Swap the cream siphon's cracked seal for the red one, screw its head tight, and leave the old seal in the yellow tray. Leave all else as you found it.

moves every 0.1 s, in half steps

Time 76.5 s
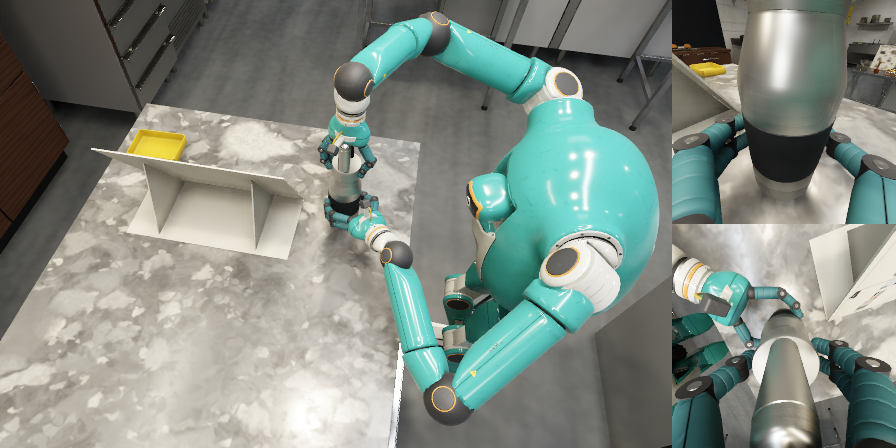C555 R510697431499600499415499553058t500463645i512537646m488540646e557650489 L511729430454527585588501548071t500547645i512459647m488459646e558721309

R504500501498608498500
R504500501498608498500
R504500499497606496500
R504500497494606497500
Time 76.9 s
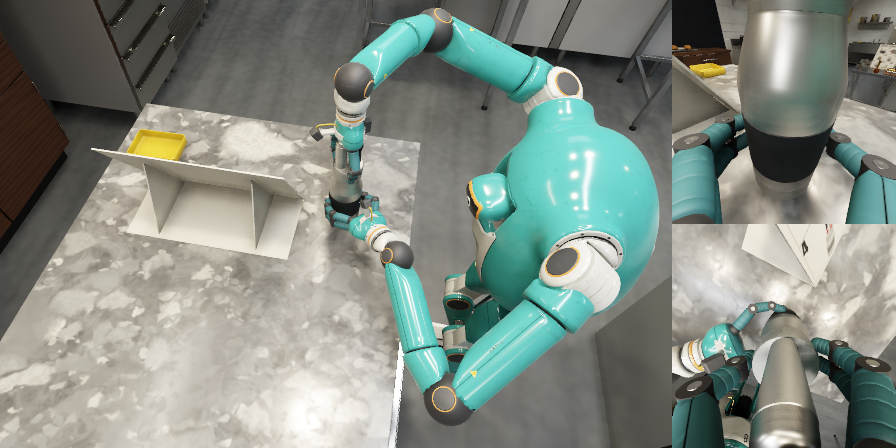C555 R510697431499600501480499598058t500462645i512536646m488540646e558647488 L511729430454526585588501548071t500547645i512459646m488459646e558721309

R504500497496608497500
R504502497494608497500e506482499 Lt500462492i500530494m500531493
R503502494494606499500
R503502494494606499500
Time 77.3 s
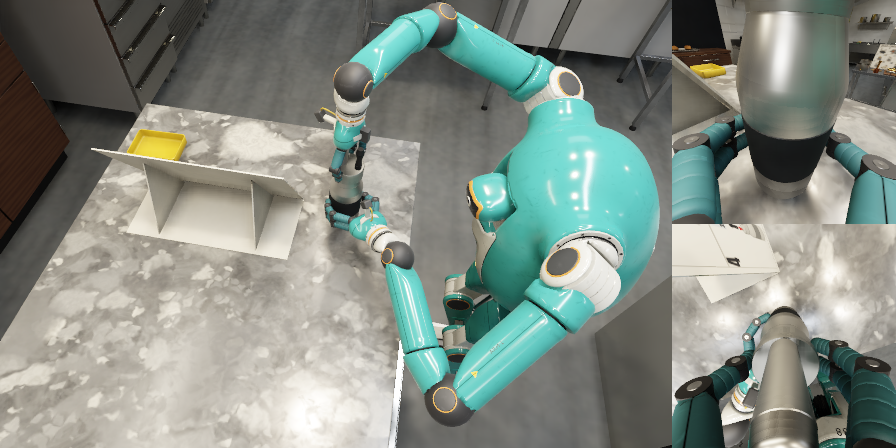C555 R511697432499600501557499582058t500462645i512536646m488540646e559644488 L511729430454526585588502548071t500547645i512459646m488459646e559720309

R503502494494608499500
R501502496496608499500
R501502496496606499500
R501502494496606501500
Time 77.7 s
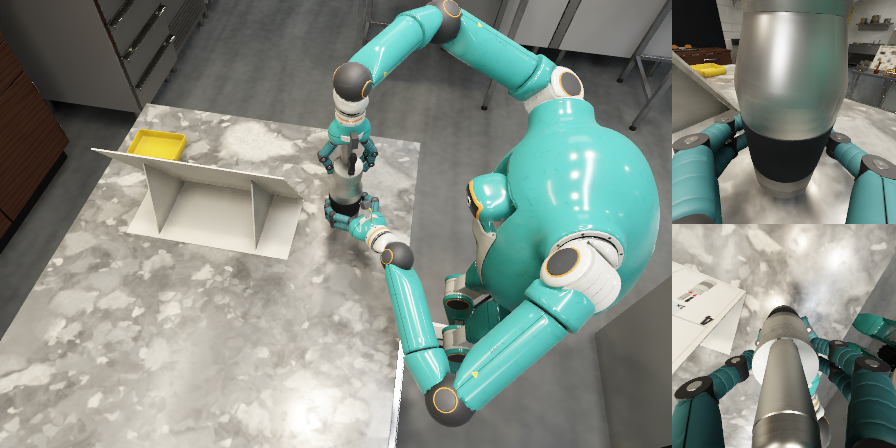C555 R511697432500600500599500515058t500462645i512536646m488539646e560641487 L511729429454526585588501548071t500547645i512459646m488459646e559720308

R501502496496608501500
R501502496498606500500e509478493
R499502496498606500500
R499502494498608500500
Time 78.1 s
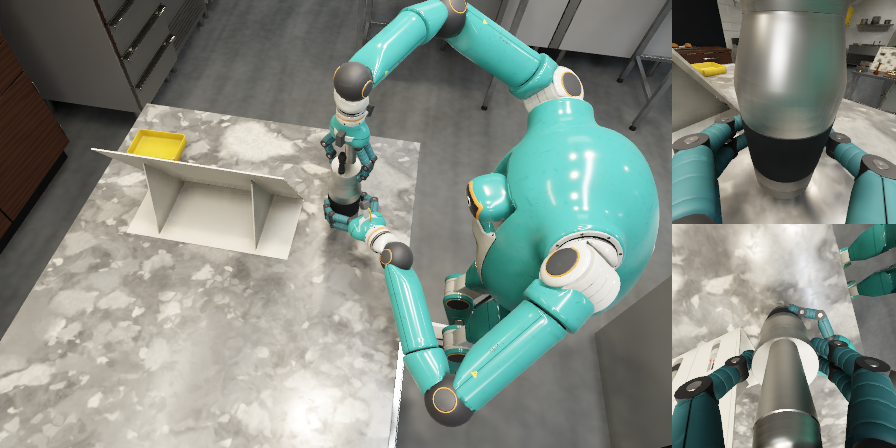C555 R511697432500600500579500438058t500462645i512536646m488539647e562637486 L511729430454526585588500548071t500546645i512458647m488459646e558721309

R499502496498606500500
R499502496498606500500
R499502496498606500500
R499502496498608502500
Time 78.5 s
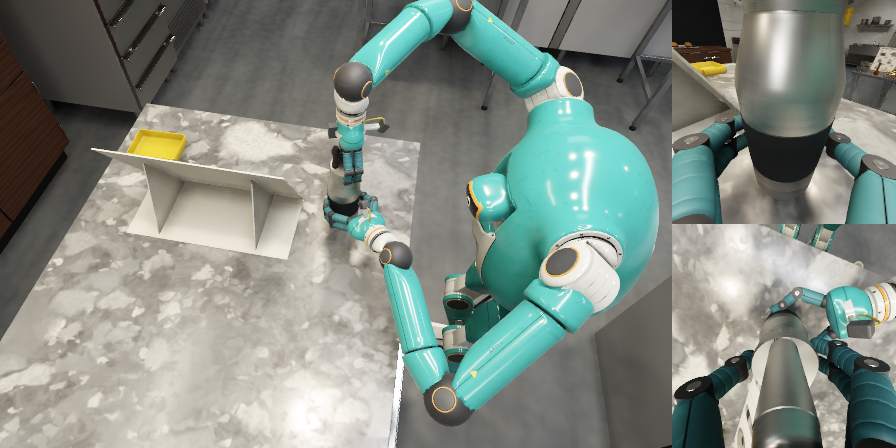C555 R511697431500600500510500400058t500462645i512536646m488539647e564633484 L511729430454527585588499548071t500546645i512458647m488459646e558721309

R498502498498604500500
R498502498498586500500
R496500497498560500500
R496500497500534500500
